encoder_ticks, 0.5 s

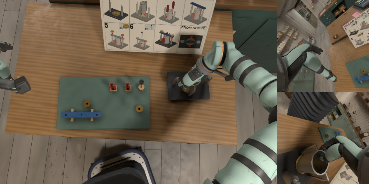R joints 63 85 -93 84 -60 73 44, 384 -425 960, 6 -5 -100, -20 98 -6, 10, tips 12 28 105, 18 51 106, 3 50 105. L joints 128 49 -87 95 123 -95 103, 467 30 1350, 0 0 -100, -100 0 0, 81, tips 13 10 103, 18 -89 104, 3 -90 105. Torso joints 358. Base. Camera 226 -174 1829, 21 -7 -98, -32 -95 0
2763,3015,994,2999,1365,2875,2554,10,12,28,105,18,51,106,3,50,105,3505,2602,1054,3130,3451,961,3221,81,13,10,103,18,-89,104,3,-90,105,358,0,0,2048

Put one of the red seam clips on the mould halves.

2773,3024,996,3008,1359,2884,2560,15,12,25,105,18,53,105,3,53,105,3505,2603,1054,3131,3451,962,3221,81,13,10,103,18,-89,104,3,-90,105,358,0,0,2048
